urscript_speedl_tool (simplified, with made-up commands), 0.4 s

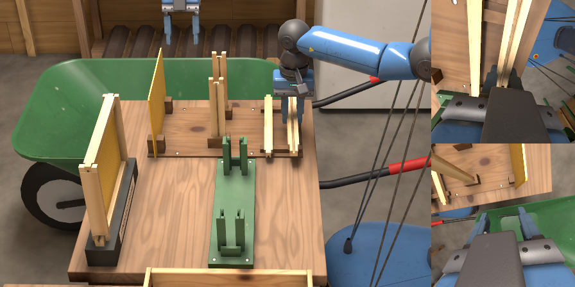R -123 891 1651, -2 94 -34, -100 0 6, 60. L 146 1008 1454, 0 100 0, 100 0 -5, 25. Base. Camera 1052, -2 60 80, 100 4 0

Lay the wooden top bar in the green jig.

right: speedl(in_tool([0.000, 0.000, 0.000, 0.00, 0.00, 0.00]), a=5)
right: rq_move(92)
left: speedl(in_tool([-0.180, -0.051, -0.107, 0.00, 0.00, 0.00]), a=5)
left: rq_move(255)
set_base([0.000, 0.000, 0.000])
